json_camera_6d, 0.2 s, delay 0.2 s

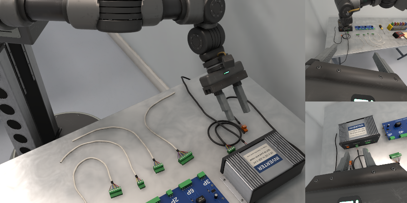R 220 27 967, 40 92 4, -86 39 -34, 40. L -7 -364 1111, 24 92 -30, -97 23 -4, 110. Camera 824, -3 -70 -71
{"right": {"position": [0.220, 0.027, 0.967], "rotation": [0.328, -0.098, -0.940, -0.857, 0.388, -0.339], "gripper": 0.040}, "left": {"position": [-0.007, -0.364, 1.111], "rotation": [-0.031, -0.302, -0.953, -0.971, 0.234, -0.042], "gripper": 0.110}}

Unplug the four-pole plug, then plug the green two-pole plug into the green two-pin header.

{"right": {"position": [0.217, 0.017, 0.963], "rotation": [0.329, -0.097, -0.939, -0.859, 0.383, -0.341], "gripper": 0.045}, "left": {"position": [-0.007, -0.364, 1.111], "rotation": [-0.031, -0.302, -0.953, -0.971, 0.235, -0.042], "gripper": 0.110}}
